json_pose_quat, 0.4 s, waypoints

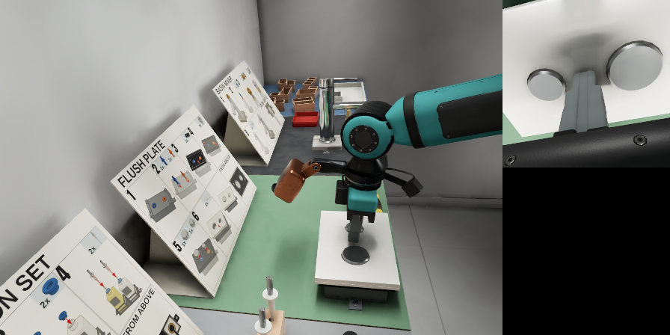R 533 -373 83, 10 -4 -99, 35 94 0, 0. Camera 772 187 552, -8 -89 -45, -98 15 -10
{"arm": {"position": [0.533, -0.373, 0.083], "rotation": [0.051, 0.179, 0.982, -0.011], "gripper": 0.000}}

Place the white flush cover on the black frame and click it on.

{"arm": {"position": [0.533, -0.373, 0.101], "rotation": [0.054, 0.183, 0.982, -0.010]}}
